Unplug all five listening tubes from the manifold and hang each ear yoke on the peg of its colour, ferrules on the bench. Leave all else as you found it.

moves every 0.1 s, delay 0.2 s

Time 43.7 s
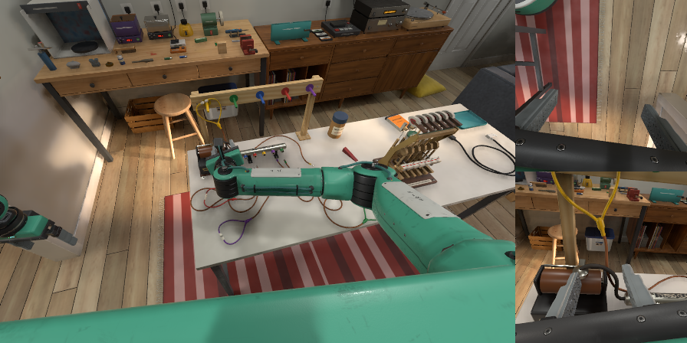C551 R473636391483531594594477525054e573610330 L354655310500600500400500490110e347588217 E494552

R517520456471521518500
R516519457472524516500
R516518457473527514500
R516517456474529512500
R516517455476531510500
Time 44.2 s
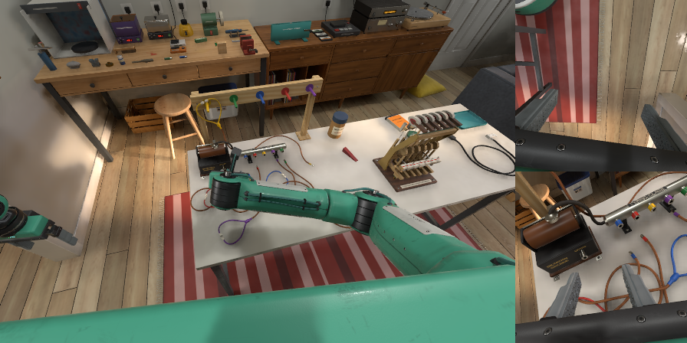C551 R481647367497568573599512493054e575625318 L354655310500600500400500490110e347588218 E494552

R516516456478531507500
R514513461481528504500e488503496
R511511467485525502500e504471534
R512510472487523500500e510456548
R514509475488522498500e507462538
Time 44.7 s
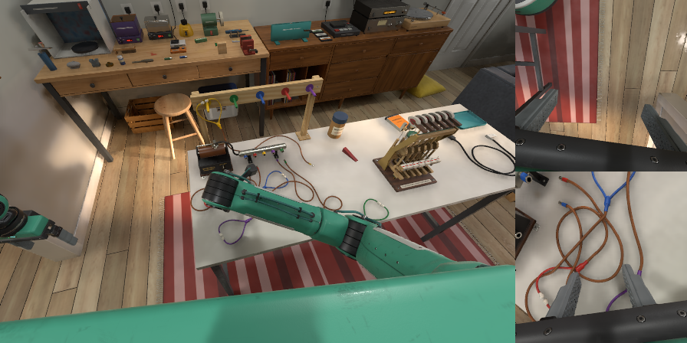C551 R488654346514591539579513440054e567636307 L354655310500600500400500490110e347588218 E494552

R511507475490520498500e501472525
R506504483493513498500e498484515
R503502492e498493507
R501501498
hold
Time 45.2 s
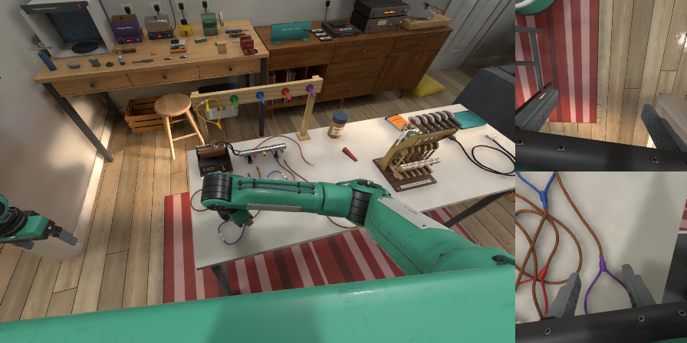C551 R493658335525595518557500418054e571620323 L354655310500600500400500490110e347588218 E494552

R501501500500500500468
R502509501500501500500e502495504
R504518502e505491507
R506523504e506488509
R506523504500501501500e506487509
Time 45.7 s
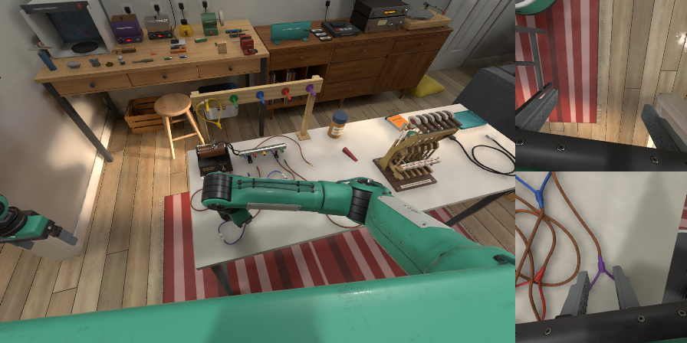C551 R493660335526595517556500417023e571619323 L354655310500600500400500490110e347588218 E494552

R505520503e505486509
R504517502e502486510
R503511501e501490507
Re500495504
hold
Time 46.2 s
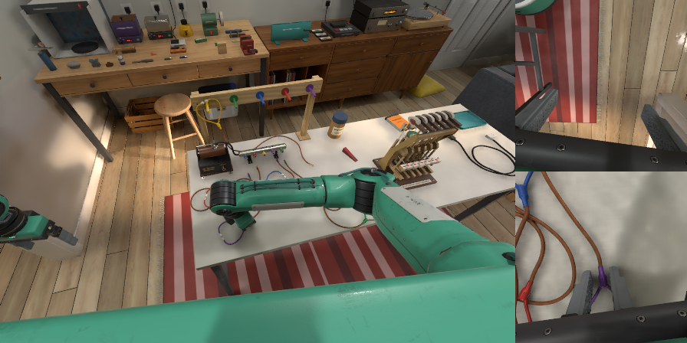C551 R495670337525595517555500417022e574614328 L354655310500600500400500490110e347588218 E494552

hold
R502504500500500500478
hold
hold
hold
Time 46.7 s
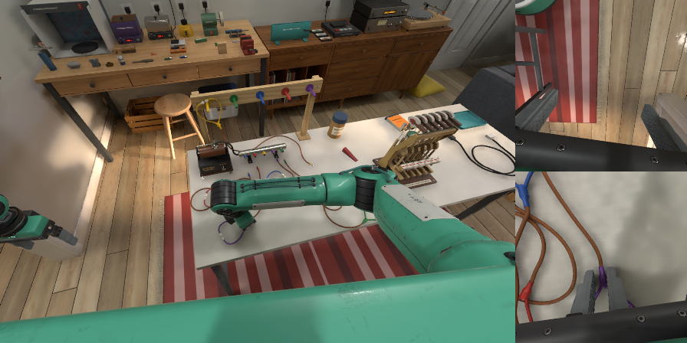C551 R495670337525595517555501417010e574612329 L354655310500600500400500490110e347588218 E494552

R503503499
R503493499499500500500
R503479500498501502500e505486508
R504466507502509507500e513475514
R508461517508519511500e521478510
R511470526513529515500e526491501
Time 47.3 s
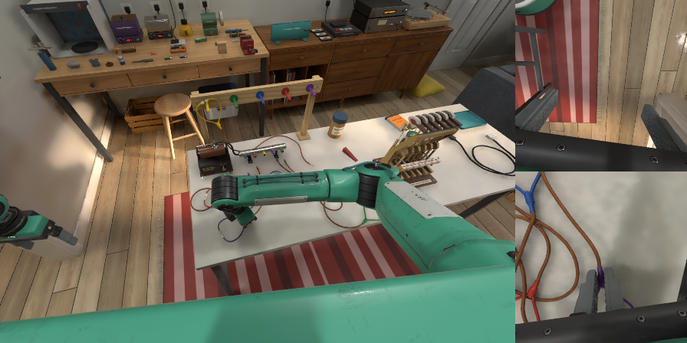C551 R496664337523596516554501416010e575610330 L354655310500600500400500490110e347588217 E494552

R514483532515535517500
R515492535516538519500
R515494535516538520500
R515495535515538521500
R515495535514538523500
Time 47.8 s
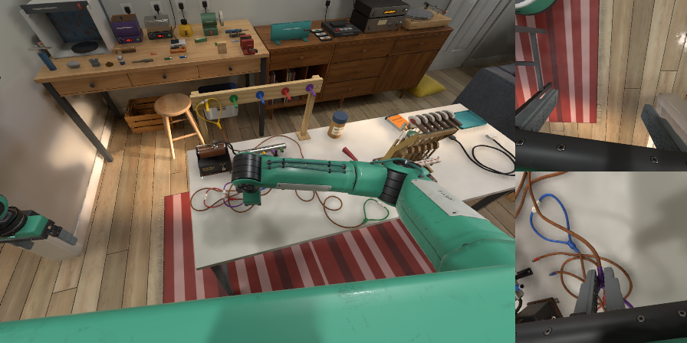C551 R502652353507595531495531405010e588607329 L354654310500600500400500490110e347588217 E494552

R515495535512537525500
R515495534511536527500e516521475
R515494535511534529500e513522474
R515494535510534530500
R518492537510532532500
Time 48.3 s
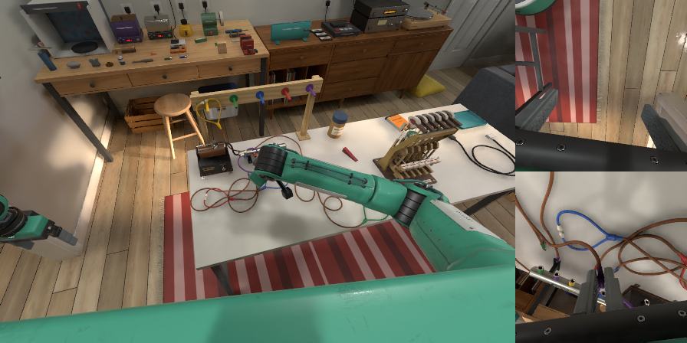C551 R509649371494586551425530441010e599616318 L354655310500600500400500490110e347588217 E494552

R521490539510529533500
R529485542513523533500
R536480545516516530500
R541476542519507522500e528498479
R544473538521500513500e531490484
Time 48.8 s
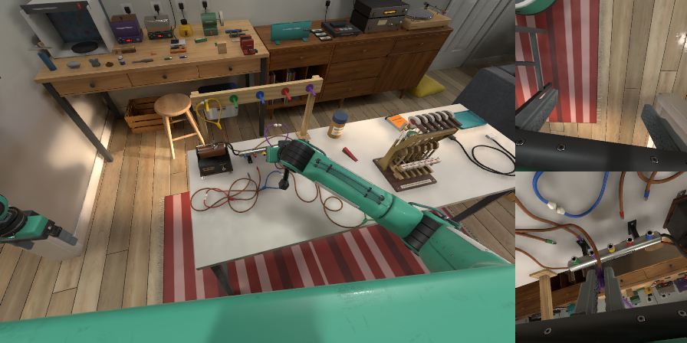C551 R521642393480566572402483488010e606626304 L354655310500600500400500490110e347588217 E494552

R545471535523497507500e530488486
R544472533523496505500
R537476528520497504500
R529483521515498502500
R516491511509499501500
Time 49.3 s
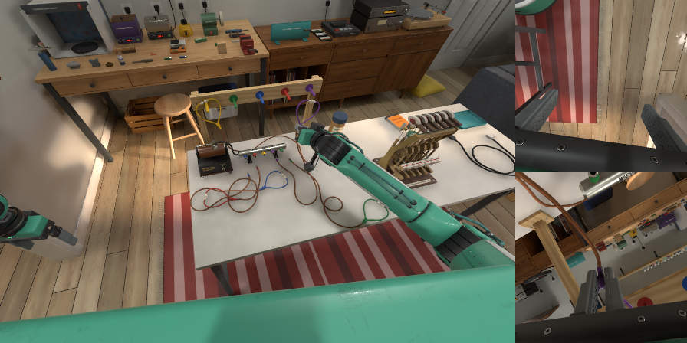C551 R543627412468530590407470478010e621623294 L353655310500600500400500490110e346588218 E494552

hold
R501500499
hold
R501501500
R498501510
R494501523
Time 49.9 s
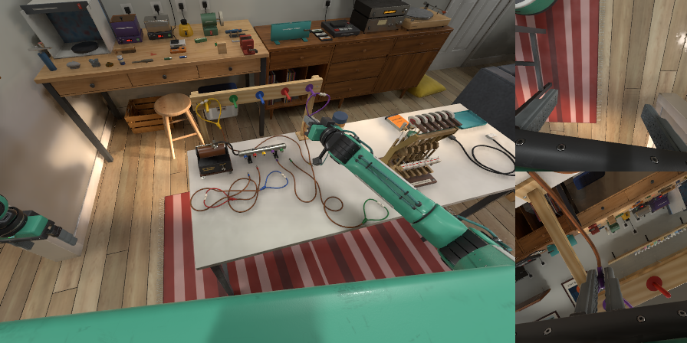C551 R548624416467520592408471473010e622623291 L353655310500600500400500490110e346588218 E494552

R491501533
R490502537
R491508526493500498500
R494515509486500496500
R499513499487500497500e509473519
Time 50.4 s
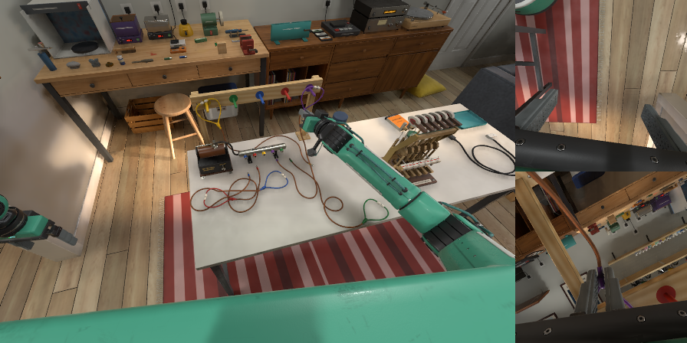C551 R545624429467520592408471473010e615622301 L353655310500600500400500490110e346588217 E494552

R501507497
R501506498497500499500
hold
hold
R500506499499500500540
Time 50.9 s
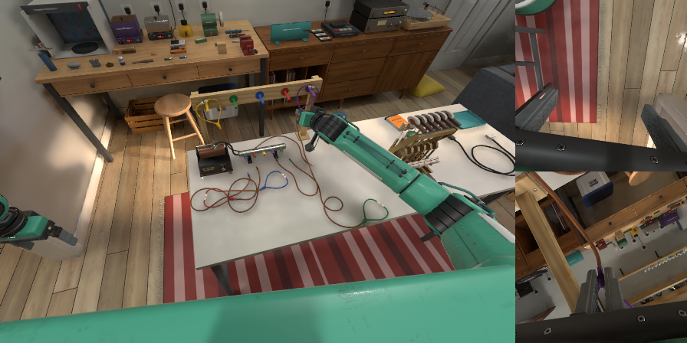C551 R543628432468534589407471477010e617614309 L353655310500600500400500490110e346588218 E494552

R500506499499500500540
R500503499499499500536
hold
R501499498500500500500
hold
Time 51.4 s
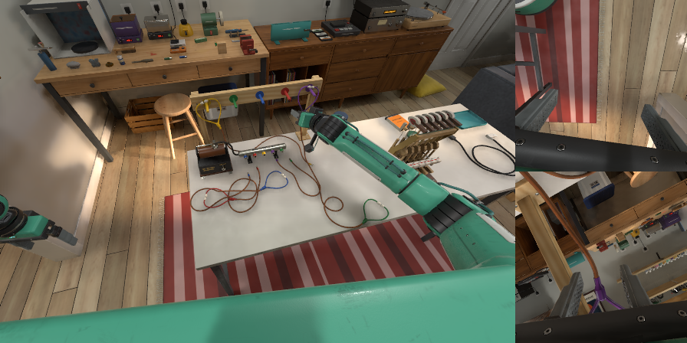C551 R543629432468535588407471477052e617614308 L353655310500600500400500490110e346588217 E494552

R501501498
R504505488
R507509475
R511514461
R512516452500499498500
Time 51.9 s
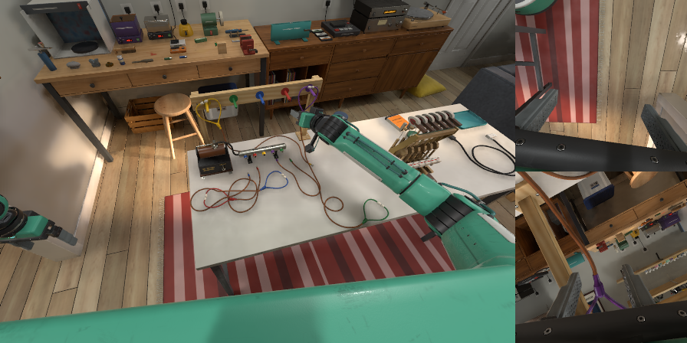C551 R543629430468535588407471477054e618614307 L353655310500600500400500490110e347588217 E494552

R503520450497493488500
R492521455493487476500
R483520464491481468500
R478519471490476466500
R476517475489472467500
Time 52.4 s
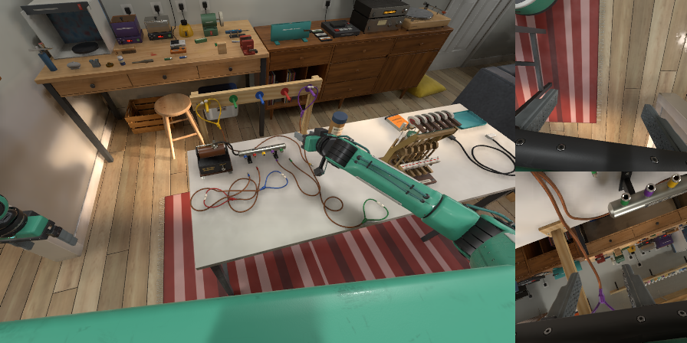C551 R545638408467544583406486470054e629614296 L353655310500600500400500490110e346588218 E494552

R477516476489470469500
R477514476489467472500
R477514476488465475500
R476513475488463478500
R476513475488462481500e476479530
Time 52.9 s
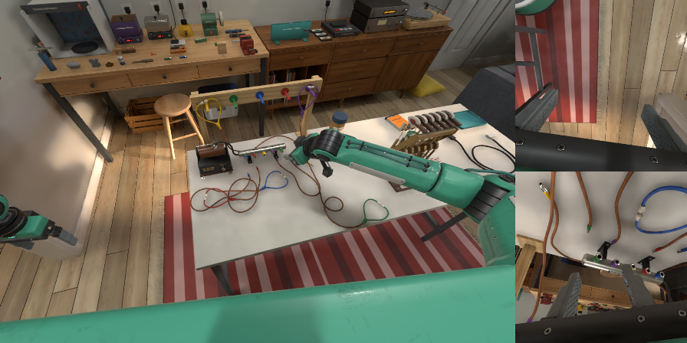C551 R533647394467576556436525428054e628597312 L353655310500600500400500490110e346588218 E494552

R476512475489461485500e474484527
R476511475488460488500e471489525
R477511474488459492500e470495521
R477511475488459496500
R480509478489464499500
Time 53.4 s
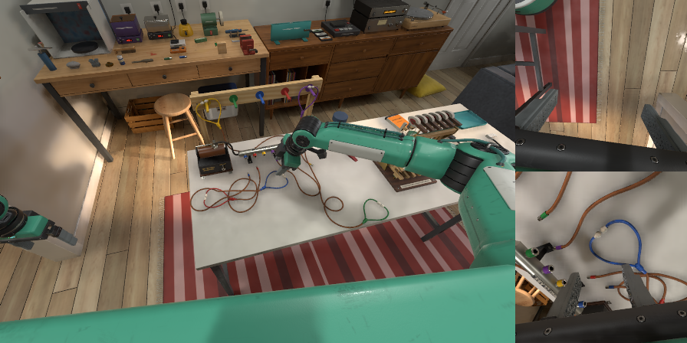C551 R520653381471594515505518402054e615588326 L353655310500600500400500490110e346588217 E494552

R484507482490471500500
R492504489494482501500
R498502495
R501501498
hold
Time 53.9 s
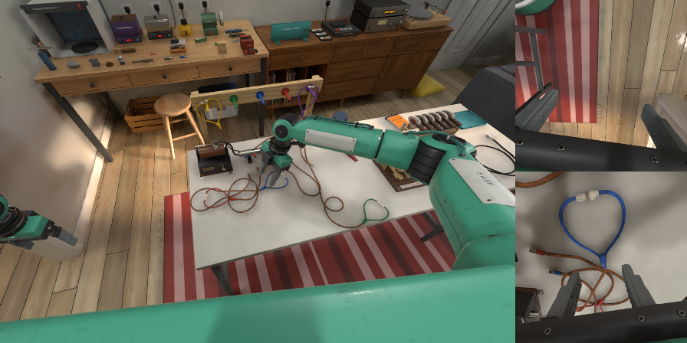C551 R511658371475595482559500419054e602590332 L354655310500600500400500490110e347588217 E494552

R501501499500500500464
R499508498
R497518496
R496523494
R497522495
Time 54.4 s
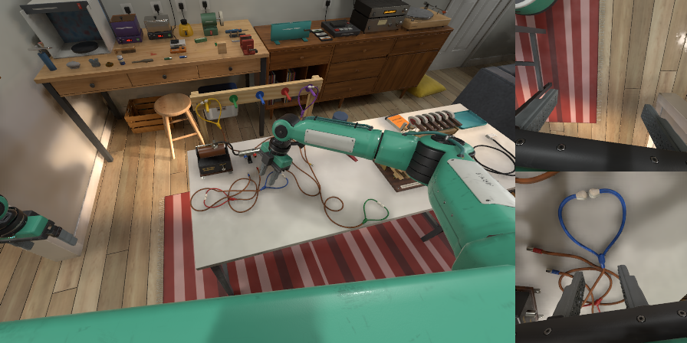C551 R510659371475595481560500420033e601591332 L353655310500600500400500490110e347588217 E494552

R497519495
R497517496e494503501
R498510498
R500504499
hold
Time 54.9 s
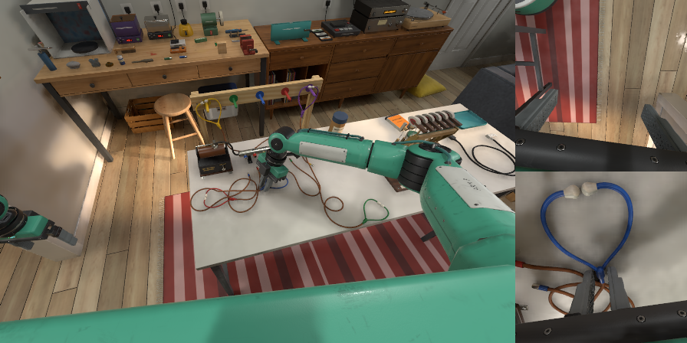C551 R508669369475595481560500420018e598596331 L353655310500600500400500490110e347588217 E494552

hold
hold
R501503499500500499482
hold
R501503498500500500500
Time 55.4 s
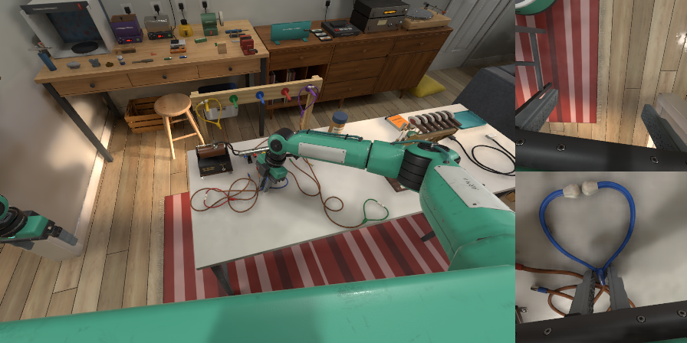C551 R508670369475595482560500420018e598595332 L353655310500600500400500490110e347588218 E494552

hold
hold
hold
R502490498500500499500
R503476498502499497500
